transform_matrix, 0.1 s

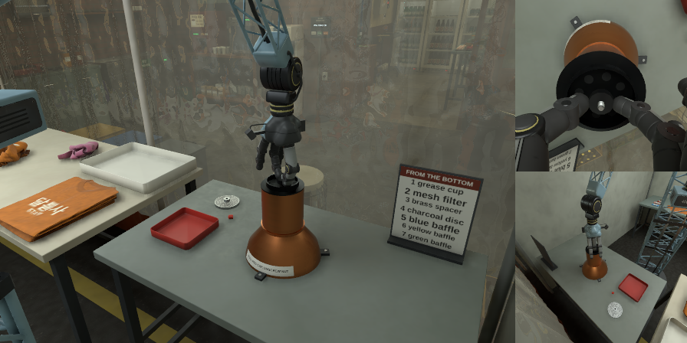R 487 -539 263, 0 -1 -100, 83 56 0, 28, tips 0 -27 176, 30 99 174, 0 24 178, -30 99 174. Camera -402 -689 693, 88 22 -42, 22 -97 -3
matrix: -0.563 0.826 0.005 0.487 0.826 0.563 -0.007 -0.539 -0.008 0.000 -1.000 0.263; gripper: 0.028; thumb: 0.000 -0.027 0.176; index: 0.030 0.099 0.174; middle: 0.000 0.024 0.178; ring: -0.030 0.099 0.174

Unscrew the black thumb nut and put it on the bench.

matrix: -0.864 0.503 0.007 0.486 0.503 0.864 -0.004 -0.538 -0.008 0.000 -1.000 0.263; gripper: 0.012; thumb: 0.000 -0.023 0.175; index: 0.030 0.107 0.170; middle: 0.000 0.019 0.177; ring: -0.030 0.107 0.170
